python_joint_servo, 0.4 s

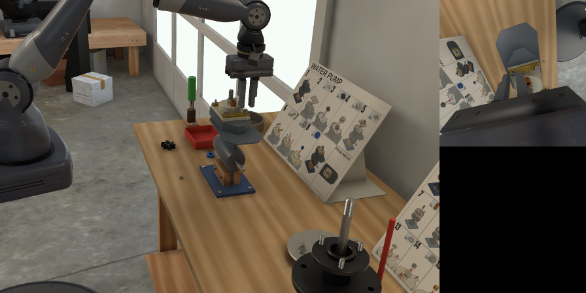R joints 22 47 54 0 79 79, 585 -217 249, -1 0 -100, -98 20 1, 16. Torso joints 501. Base. Camera -101 -1210 700, 47 77 -43, 86 -51 4
arm.servo_j([0.392, 0.817, 0.948, -0.003, 1.386, 1.385])
arm.gripper.move(0.016)
torso.move(0.501)
base.move(0.000, 0.000, 0.000)

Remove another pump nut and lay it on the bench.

arm.servo_j([0.393, 0.818, 0.958, -0.003, 1.371, 1.383])
